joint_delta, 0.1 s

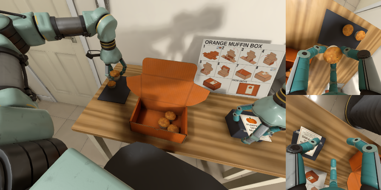R joints 112 43 -106 115 -107 99 113, 446 -197 140, 1 0 -100, -26 96 0, 80, tips 0 -48 146, 41 24 147, -41 24 147. L joints 126 62 -120 105 -114 104 74, 472 397 166, 10 8 -99, 37 92 11, 42, tips 0 29 146, 25 -15 146, -25 -15 146. Torso joints 280. Base. Head 28 45. Camera 97 39 517, 62 33 -71, 46 -89 0

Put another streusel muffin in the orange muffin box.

R500500500499500500500501t500500500i500500500m500500500 L576537516680468574610485t500493498i493505497m508505497 B500500500
